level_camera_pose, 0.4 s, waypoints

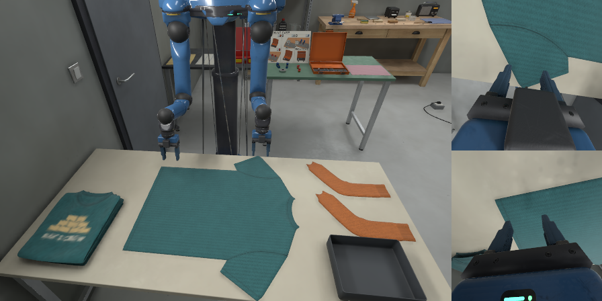R -304 811 984, -1 98 -19, 99 -1 -11, 61. L 160 816 1009, -2 98 -20, -99 0 11, 62. Base. Camera 907, -2 62 79, 100 3 0
R424703496499598481599499489061 L540704502498598480401500511062 B500500500

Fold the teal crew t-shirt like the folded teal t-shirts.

R415714498497595470599500489054 L536714510497595470401500511057
